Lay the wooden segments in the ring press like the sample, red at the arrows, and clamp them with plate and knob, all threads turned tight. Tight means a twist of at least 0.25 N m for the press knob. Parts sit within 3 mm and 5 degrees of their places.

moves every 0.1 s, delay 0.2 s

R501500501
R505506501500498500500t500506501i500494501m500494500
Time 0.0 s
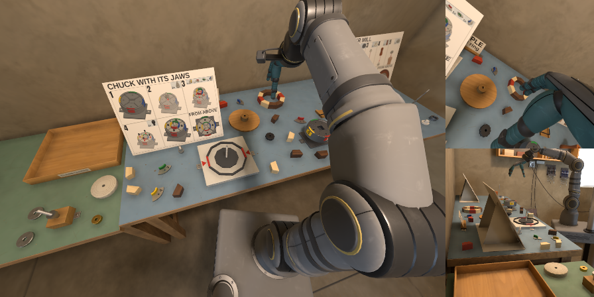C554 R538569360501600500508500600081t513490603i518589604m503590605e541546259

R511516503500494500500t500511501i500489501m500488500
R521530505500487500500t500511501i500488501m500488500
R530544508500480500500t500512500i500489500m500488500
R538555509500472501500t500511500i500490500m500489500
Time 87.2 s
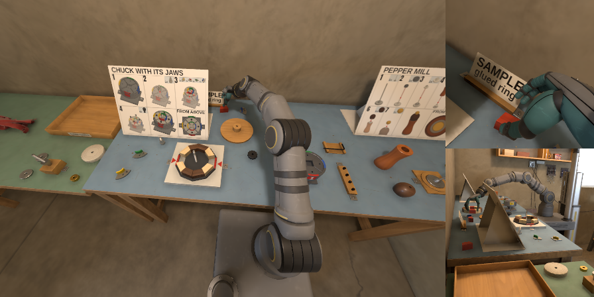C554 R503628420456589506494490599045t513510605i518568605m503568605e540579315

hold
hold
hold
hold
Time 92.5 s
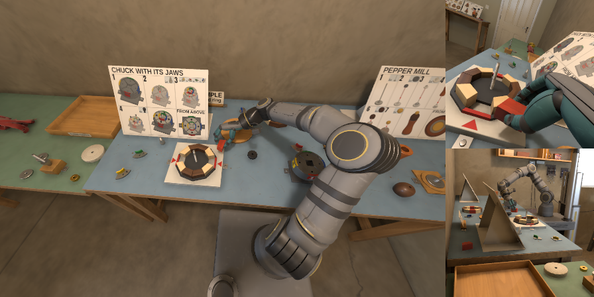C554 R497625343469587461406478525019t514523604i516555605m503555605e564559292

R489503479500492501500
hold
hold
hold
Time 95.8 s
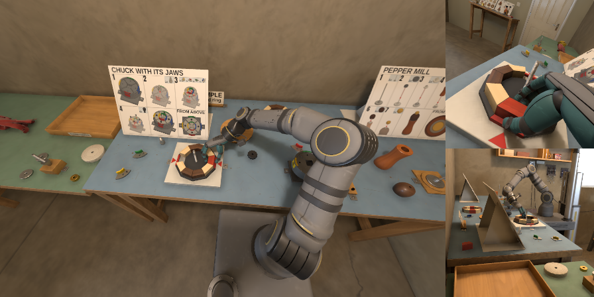C554 R489635334486589457401489509037t513515605i516564606m503564605e559561297

hold
hold
R501493501499500500500
R501481501
R503464507500502500500
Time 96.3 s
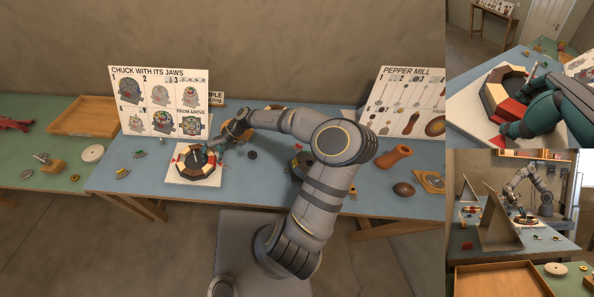C554 R489635334486589456401489509045t513511605i517568605m503568605e559561297

R507448516502505499500
R512442528505511497500
R517445538509520495500
R519453543511527492500
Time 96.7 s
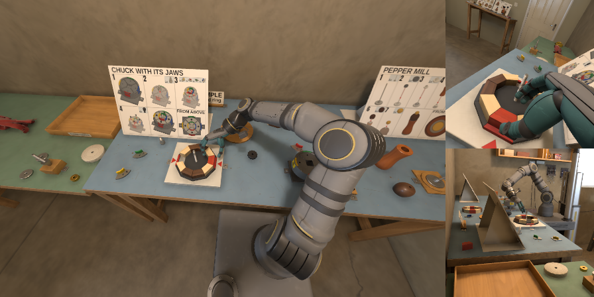C554 R490622338485590458402490514045t513511605i517568605m503568605e557557292

R520461544512531491500
R519467543512531490500
R518471540510528490500
R515475536508523491500
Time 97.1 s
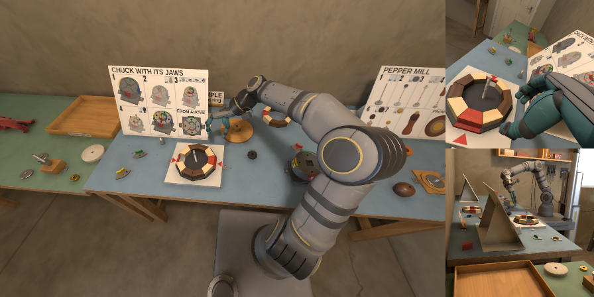C554 R496609352483595474409495542045t513511605i517568605m503568605e552551283

R513479530506517493500
R509485522504512495500
R506491514
hold
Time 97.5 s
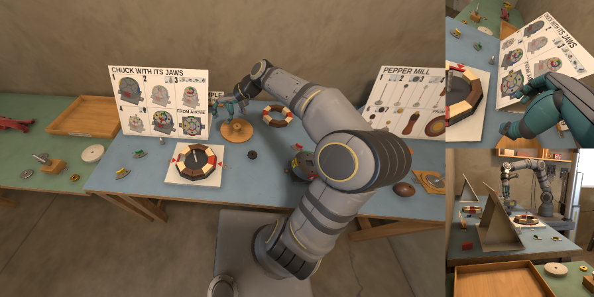C554 R501602362487598485420499560045t513511605i517568605m503568605e550550281

hold
hold
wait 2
B500503500
B499508500
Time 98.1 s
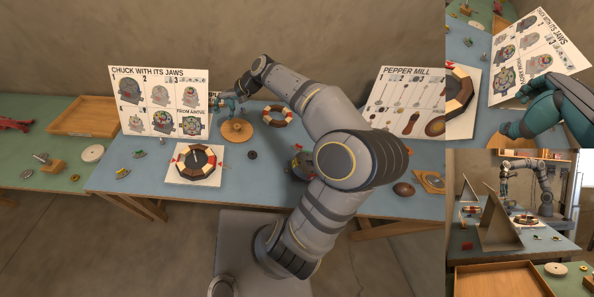C554 R501601364488598486422499562045t513511605i517568605m503568605e550550281

B499514500
B499521500
B499527500
R499500500 B498532500
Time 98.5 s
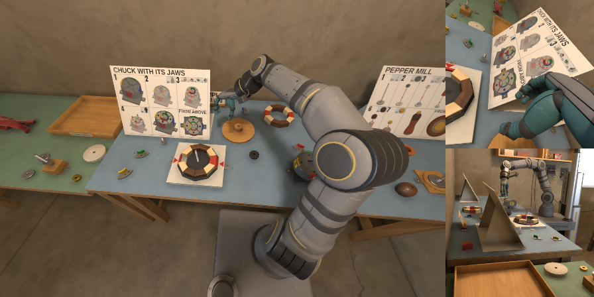C554 R501601364488598486422499562045t513511605i517568605m503568605e548550282

B497537499
B497543499
B497548500
B497553500
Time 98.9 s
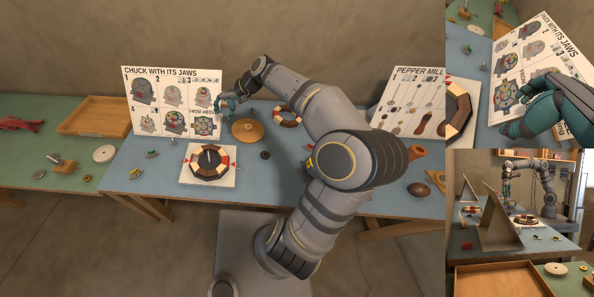C554 R501601364488598486422499562045t513511605i517568605m503568605e547550281

B496557499
B496561499
B496564500
B496567500
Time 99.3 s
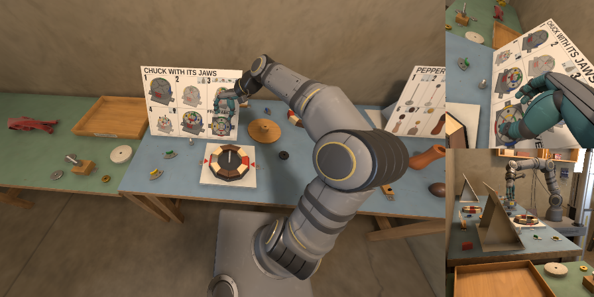C554 R501601364488598486422499562045t513511605i517568605m503568605e546550281

B496570499
B495573499
B495574500
B495575500
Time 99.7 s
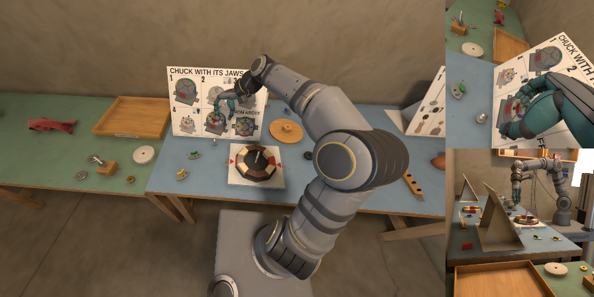C554 R501601364488598486422499562045t513511605i517568605m503568605e545550281

B496576499
B495577499
B495576499
B495575499
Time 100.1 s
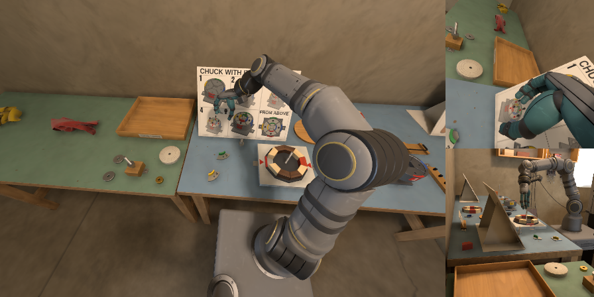C554 R501601364488598486422499562045t513511605i517568605m503568605e545550281

B496574500
B496573500
B496570499
B495567499
